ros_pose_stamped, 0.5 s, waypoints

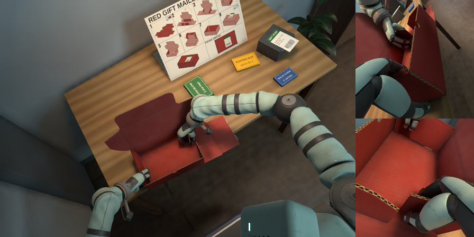R 531 -36 794, -31 -4 -95, 39 91 -16, 0, tips 13 34 103, 17 43 102, 3 45 102. L 483 199 815, 9 -11 -99, -36 92 -13, 31, tips 13 -21 103, 18 -61 105, 4 -68 105. Base. Camera 179 91 1811, 42 -13 -90, -51 -85 -12
right_pose: {position: {x: 0.5306, y: -0.0362, z: 0.7941}, orientation: {x: -0.207, y: -0.966, z: 0.050, w: 0.148}}
right_gripper: {position: 0.0000}
right_thumb: {thumb_x: 0.0132, thumb_y: 0.0339, thumb_z: 0.1028}
right_index: {index_x: 0.0174, index_y: 0.0426, index_z: 0.1023}
right_middle: {middle_x: 0.0030, middle_y: 0.0446, middle_z: 0.1017}
left_pose: {position: {x: 0.4832, y: 0.1993, z: 0.8153}, orientation: {x: -0.187, y: 0.980, z: -0.062, w: 0.034}}
left_gripper: {position: 0.0310}
left_thumb: {thumb_x: 0.0130, thumb_y: -0.0212, thumb_z: 0.1035}
left_index: {index_x: 0.0177, index_y: -0.0613, index_z: 0.1045}
left_middle: {middle_x: 0.0041, middle_y: -0.0683, middle_z: 0.1050}
base: {forward: 0.0000, left: 0.0000, turn_left: 0.000}

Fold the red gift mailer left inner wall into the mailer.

right_pose: {position: {x: 0.5284, y: -0.0397, z: 0.7820}, orientation: {x: -0.208, y: -0.965, z: 0.057, w: 0.152}}
right_thumb: {thumb_x: 0.0178, thumb_y: 0.0644, thumb_z: 0.0844}
right_index: {index_x: 0.0163, index_y: 0.0270, index_z: 0.0937}
right_middle: {middle_x: 0.0039, middle_y: 0.0363, middle_z: 0.0988}
left_pose: {position: {x: 0.4990, y: 0.1983, z: 0.8146}, orientation: {x: 0.023, y: 0.997, z: -0.065, w: 0.033}}
left_gripper: {position: 0.0000}
left_thumb: {thumb_x: 0.0162, thumb_y: -0.0491, thumb_z: 0.0926}
left_index: {index_x: 0.0169, index_y: -0.0405, index_z: 0.0979}
left_middle: {middle_x: 0.0040, middle_y: -0.0551, middle_z: 0.1018}
